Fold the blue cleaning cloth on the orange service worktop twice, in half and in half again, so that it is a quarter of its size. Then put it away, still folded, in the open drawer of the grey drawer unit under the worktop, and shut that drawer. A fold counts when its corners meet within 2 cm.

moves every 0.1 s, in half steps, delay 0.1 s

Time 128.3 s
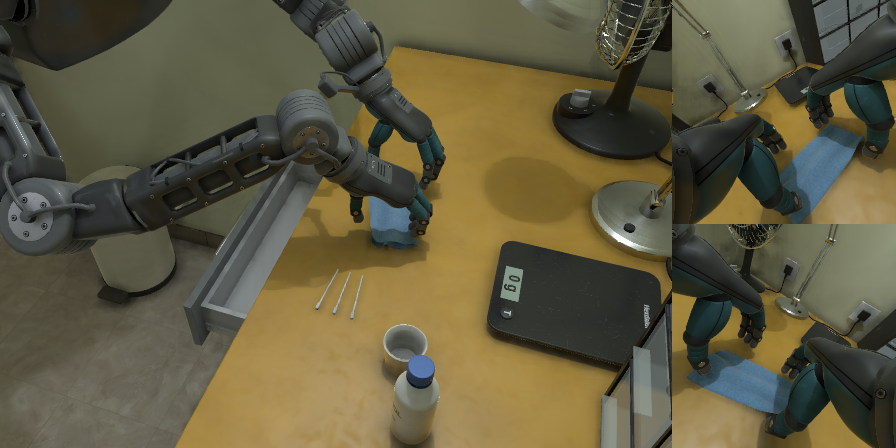C545 R521655407503599514600497494067t515505624i521587625m504587626r488588621e410636386 L526656431497599486406502534067t514495624i521413625m504412625r488412622e494639533

R511474498499476504500m500501500 L501474523504484501500
R506484499500484502500 L501484515502490500500
R502494499 L500494508
L500498502502498500500
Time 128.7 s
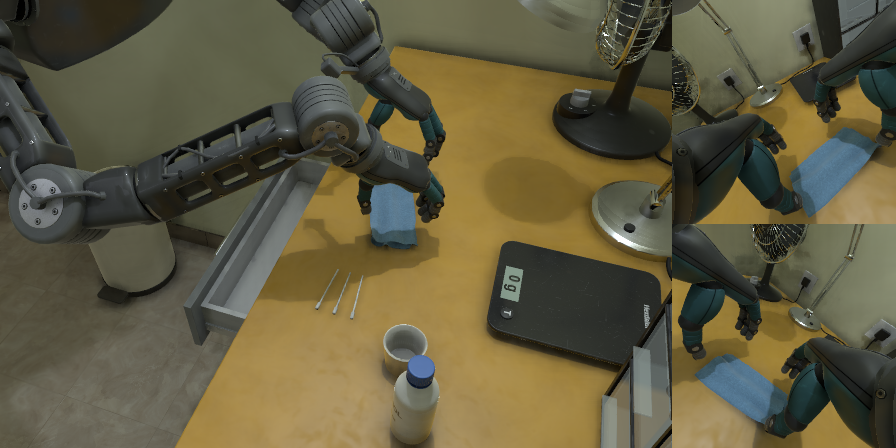C545 R523650407499599513599500512067t515506624i521587625m504587625r488588621e415631386 L526651436498599488403501523067t514494624i521413625m504412625r488412622e495637533

hold
hold
R500500502498492500500t500508500i500493500m500493500r500492500 L511494507500498498500t501491500i500508500m500507500r500507500
R498500508498482500500t500513500i500488500m500488500r500487500 L521486515503494497500t501486500i500513500m500512500r500512500
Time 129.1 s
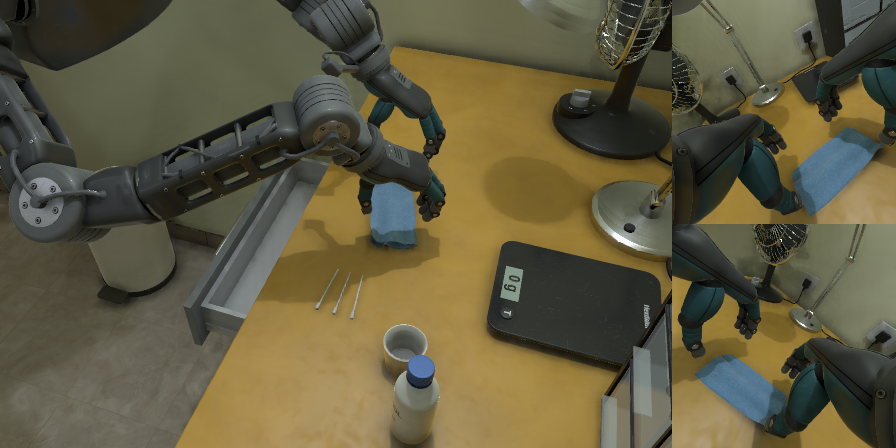C545 R523649407499599512599500513066t515506624i521587625m504587625r488588621e415631386 L526650436498599488402500522066t514494624i521413625m504412625r488412622e495637532

R499500512496468499500t500512500i500488500m500488500r500488500 L538476530508490494500t500486500i500513500m500512500r500512500
R500500516494458499500t500511500i500488500m500488500r500488500 L552466539511486490500t500489500i500512500m500512500r500512500
R499500520494448499500t500509500i500488500m500488500r500488500 L565462548511482488500t500491500i500512500m500511500r500512500e525466514
R499500522497442497500t500509500i500488500m500488500r500489500 L572462552511482488500t500492500i500511500m500511500r500512500
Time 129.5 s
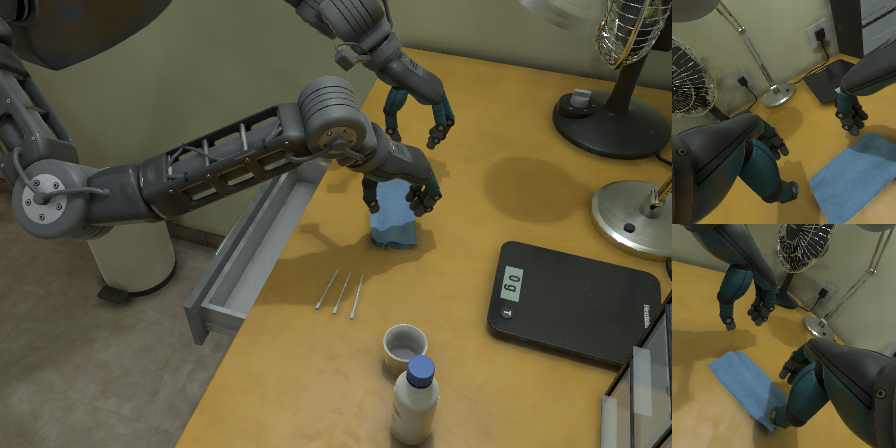C545 R523650409497600509595500532040t515519624i521574625m504574626r488574621e417630387 L533646442502600493401504516038t515479624i521428625m504426625r488426622e497634533

R499504520497440497500t500510500i500494500m500494500r500496500 L576466553511484490500t500492500i500505500m500505500r500505500
R501504521497438495500t500501499m500499499r500496500 L576472553510486492500t500498500i500503500m500505500r500504500
R499504520497436495500t501511497i499492498m500495498 L574476552510486492500t500498500
R501504523497436495500t500502500i500498500m500498500 L569482549510488494500t500501500m500499500
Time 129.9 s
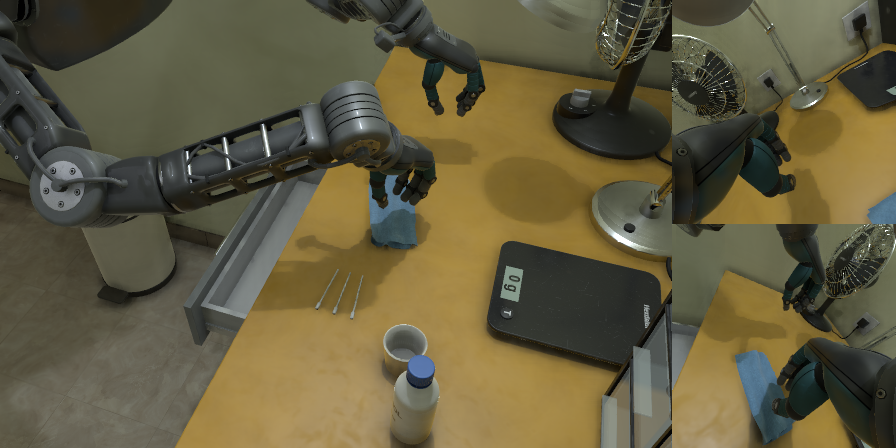C545 R522650413497600505573499569019t515529624i521563626m504564625r488564621e423626390 L549639453510599501401510505019t515471624i521437625m504436625r488436622e502627537

R501506523499436498500t501512497i500493498m500496499 L551486535507492496500t501493499i500504499m500501500
R501506521499436498500t500498502i500503501m500501501 L534492522503494497500t500497500i500500499
R500504518497438497500t500503499i500498499m500499499 L516496510t500495499i500503499
R498504516497444495500t499495502i500504501m500502501 L505498503500498498500t499503501i500498501m499500500
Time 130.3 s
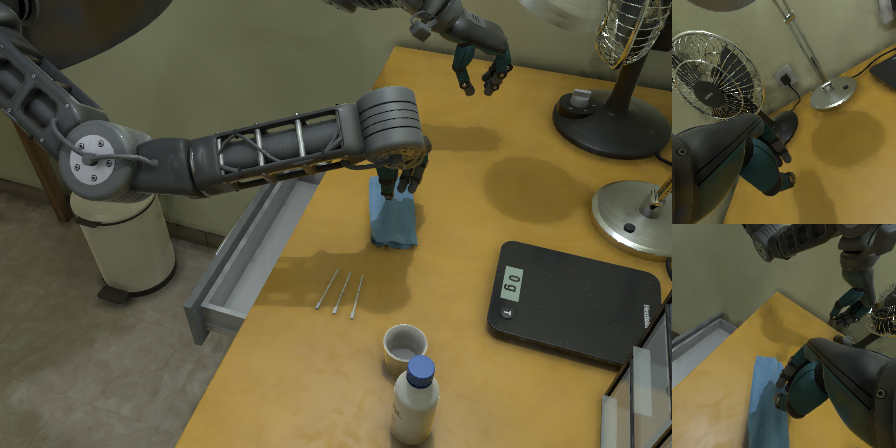C545 R523651418498600502534499594007t516537622i521558624m504560624r488562621e432621396 L560636461513599507401513499013t516467624i521440625m504437625r488438622e504624539

R499504514499458498500 Lt500496499i500502500m500501499
R500504508499472498500 L498500500t501489497i500506499m500503499
R501500504498486500500 Lt500501500i500499500m500500501
Li500496501m500499501
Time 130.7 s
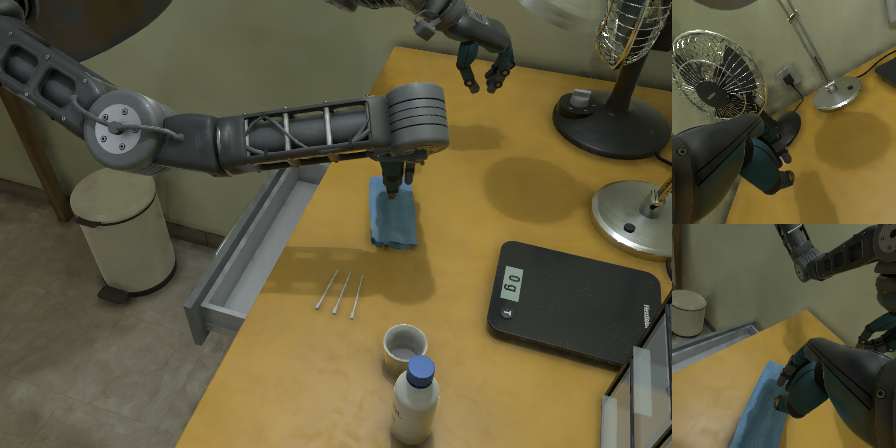C545 R523652420500600500503500600014t515533624i521561625m504562625r488562621e438615402 L561635461514599507401514498008t515463623i521442625m504439624r488438622e504624539

Lt499507502
R500500500500500500500
R500502500
R500510500
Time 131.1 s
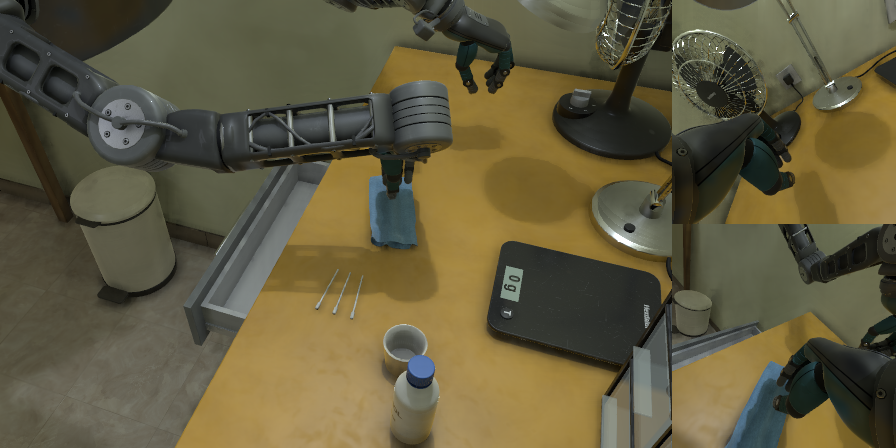C545 R523652421500600500501500600014t515532624i521561625m504562625r488562621e439614403 L561636461514599507401514498015t515468624i521438625m504438625r488438622e504624539

R500522500
R500534500
R500540500
R500538502
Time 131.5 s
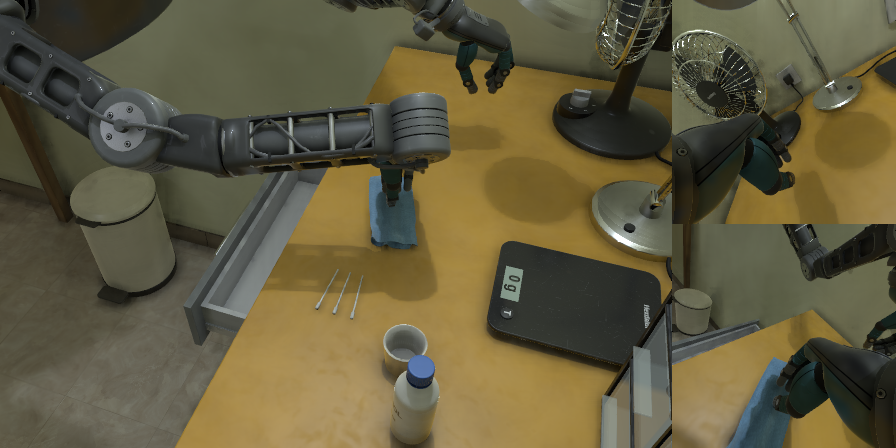C545 R523658420500600500501500600014t515532624i521561625m504562625r488562621e439616404 L561636461514599507401514498015t515468624i521438625m504438625r488438622e504624539

R500530500
R500520500
R500512500
R500508500
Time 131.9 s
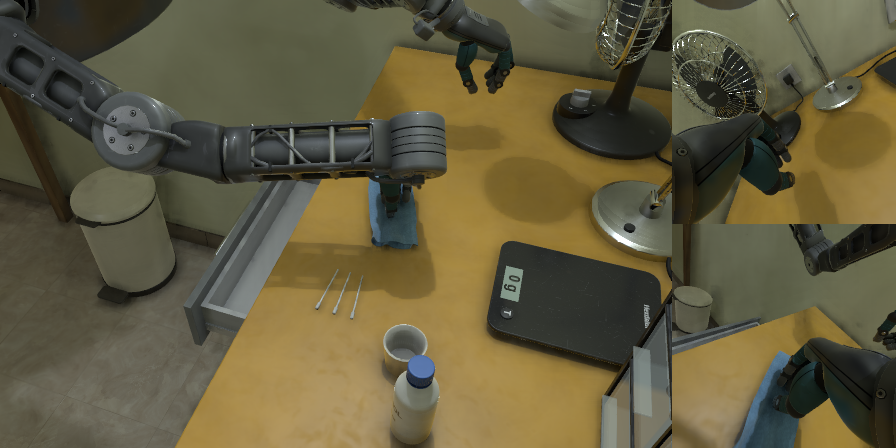C545 R523662421500600500501500600014t515532624i521561625m504562625r488562621e438618404 L561636461514599507401514498015t515468624i521438625m504438625r488438622e504624539

hold
Rt500499500i500501500
hold
Rt500505500i500496500m500495500r500496500
R498508500t500504500
R498510500502500500500t500504500i500496500m500495500r500496500
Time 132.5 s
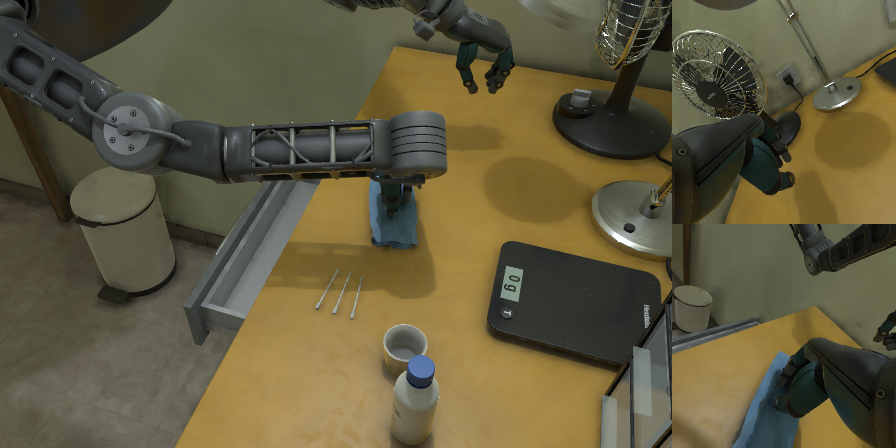C545 R523662421500600500501500600011t515534624i521560625m504559625r488560621e439618405 L561636461514599507401514498015t515468624i521438625m504438625r488438622e504624539

Rt500505500i500495500m500495500r500496500
Rm500495500r500496500
R498508501t499505500i500495500m500495500r500495500
Rt499500500i500494500m500495500r500495500
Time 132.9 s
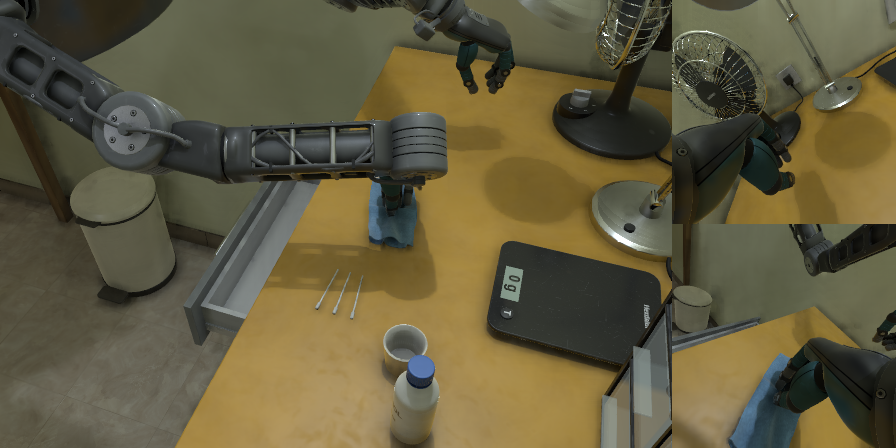C545 R523662420500600500501500600002t516537625i521555626m504553625r488554621e439617405 L561636461514599507401514498015t515468624i521438625m504438625r488438622e504624539

Ri500494500m500495500r500495500
Ri500493498m500495499r500495500
Rt500507498i500497499m500499499r500496500
Rt501512497i499496499m500500499
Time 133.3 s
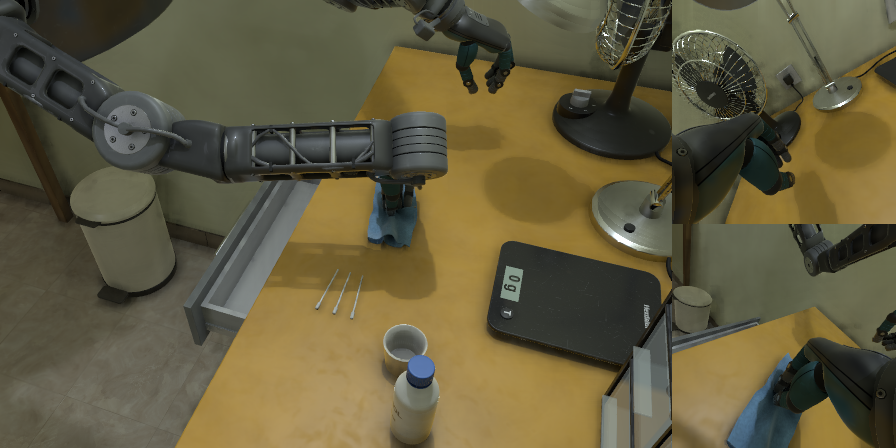C545 R523662421500600500501500600000t515536625i521549625m504548625r488549622e439617405 L561636461514599507401514498015t515468624i521438625m504438625r488438622e504624539

Rt501515496i499495498m500499499
hold
Ri499493497
hold
hold
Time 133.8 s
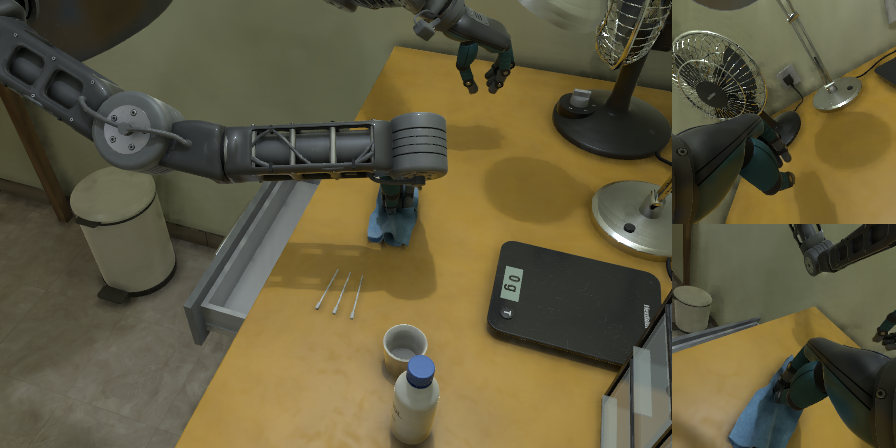C545 R523662420500600500501500600000t515540625i521551626m504549625r488547622e439617405 L561636461514599507401514498015t515468624i521438625m504438625r488438622e504624539

Rt501505498i500499499m500503500r499506501
Rt500493499i501511500m500511500r499514501
Rt500484500i500513500m500515500r499521500
R498506501t500482500i500516500m500518500r501515500
Rt500483501i500517500m501516500r501508499
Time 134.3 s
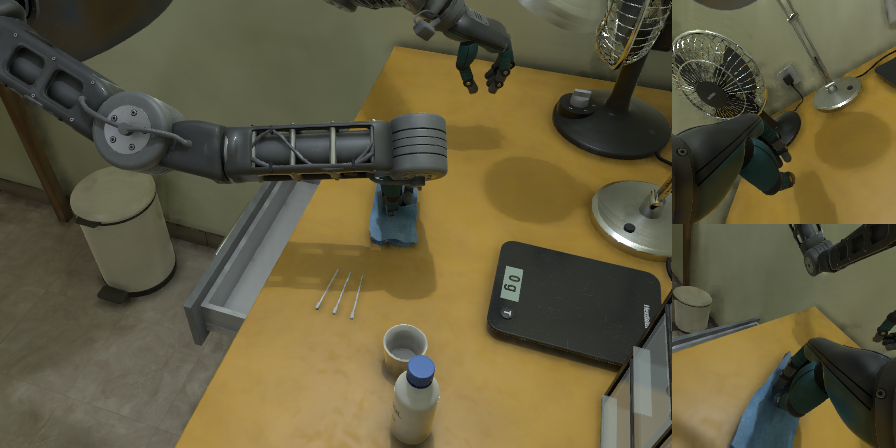C545 R523662421500600501501499600012t515533624i521559625m504561625r487564622e439618405 L561636461514599507401514498015t515468624i521438625m504438625r488438622e504624539

Rt500487500i500515499m501512500r501505500
Rt500489501i500512500m501508501
Rr500502500
Rt501505500i500499500m500501500r500499500
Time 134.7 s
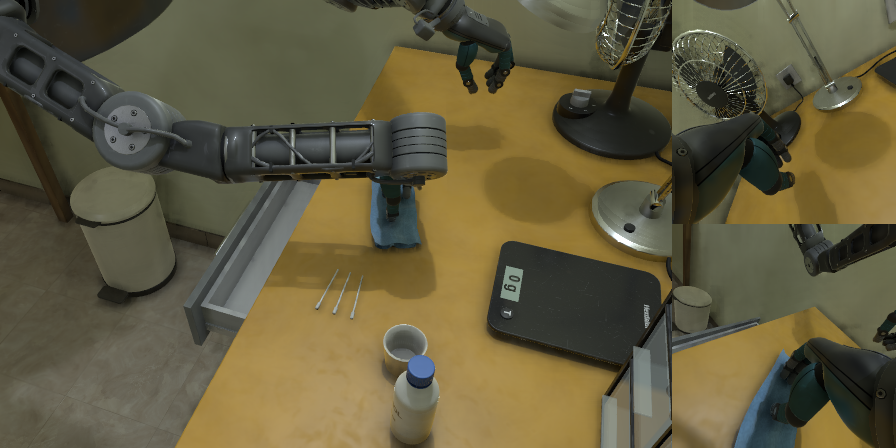C545 R523662421500600501501499600039t515522624i521576624m505574625r488571622e439618405 L561636461514599507401514498015t515468624i521438625m504438625r488438622e504624539

R497504497t502518497i500490500m499496500
R495498497t503529492i500483498m499492499
R494490501t503529490i500483497m500491498
R494476501t501516495m500494499r500498500
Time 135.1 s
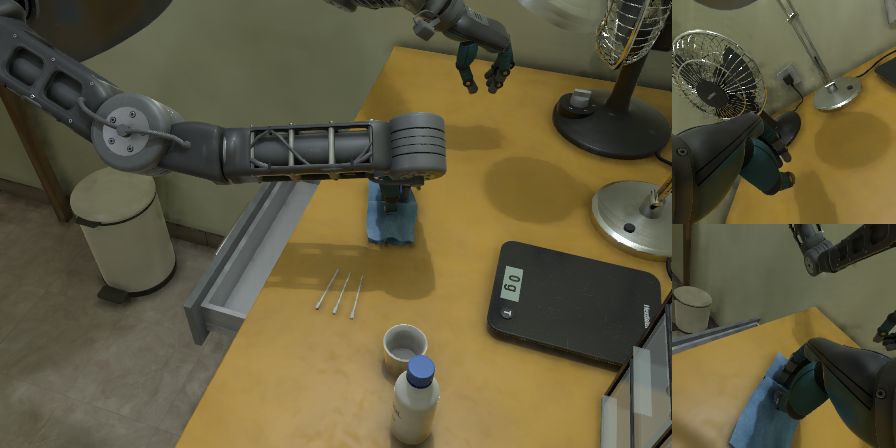C545 R522662421500600500501500600003t517547617i521562623m504567624r488569622e438618404 L561636461514599507401514498015t515468624i521438625m504438625r488438622e504624539

R492466500t499499502i500498500r500496500e492492482
R492470498t499494504i500500501m500499501r500495500
R494478499t499492504r500495500
Rt499493503i500502501m500500501r500496500
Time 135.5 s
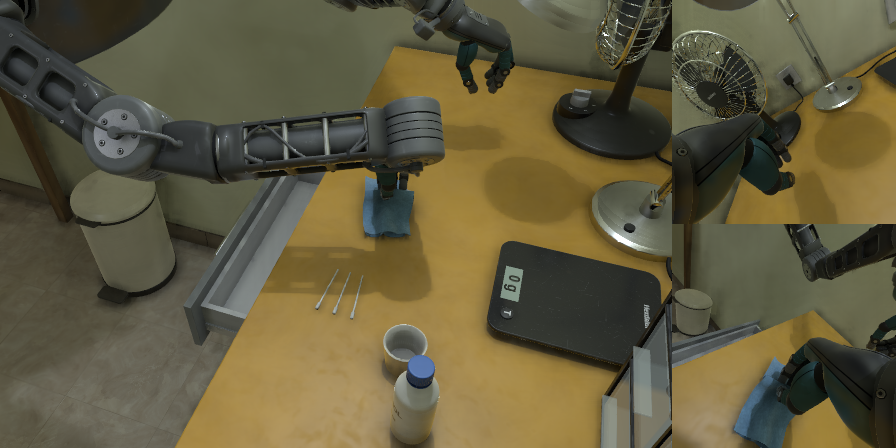C545 R521656420500600500501500600004t516545620i521562624m504565624r488565622e437617401 L561636461514599507401514498015t515468624i521438625m504438625r488438622e504624539

Rt499481503i500507501m500504501r500505500
Rt499482503i500508501m500506501r500508500
hold
hold
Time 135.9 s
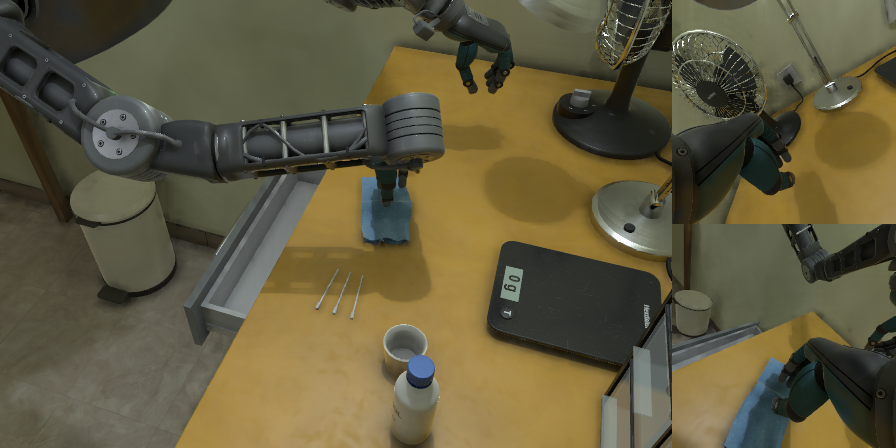C545 R521655421500600501501499600028t515526624i521569625m504569625r488569622e437617401 L561636461514599507401514498015t515468624i521438625m504438625r488438622e504624539

hold
R500504502
R498510501
R495520503
R493526503
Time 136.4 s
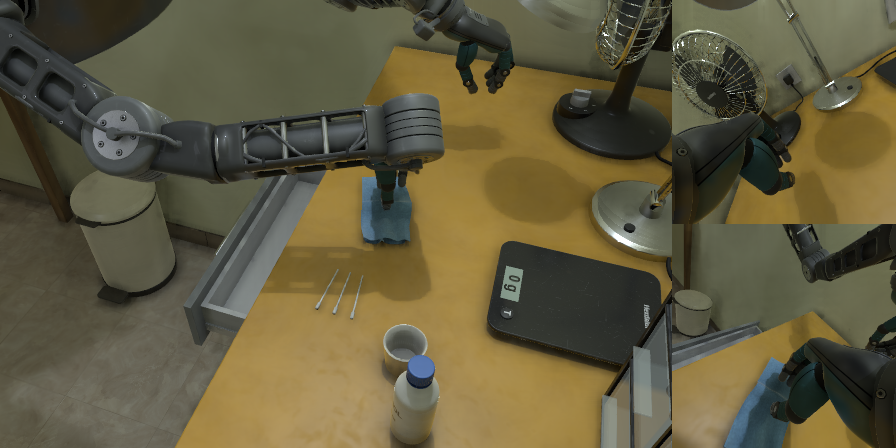C545 R520657421500600501501499600032t515523625i521570625m504571625r488571622e436618401 L561636461514599507401514498015t515468624i521438625m504438625r488438622e504624539

R495528503
R498524500
R500518500
R500514500
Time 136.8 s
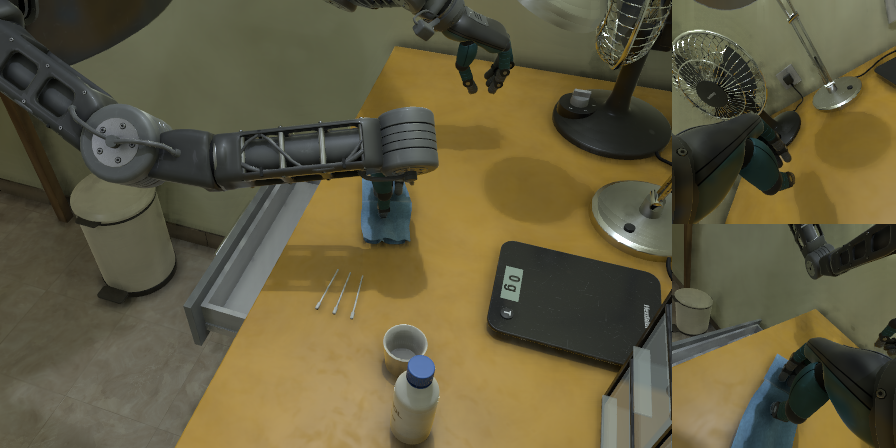C545 R520661421500600501501499600032t515523625i521570625m504571625r488571622e435620401 L561636461514599507401514498015t515468624i521438625m504438625r488438622e504624539

hold
hold
hold
R498508500t499506500i500496500m500495500r500494500
R498510500
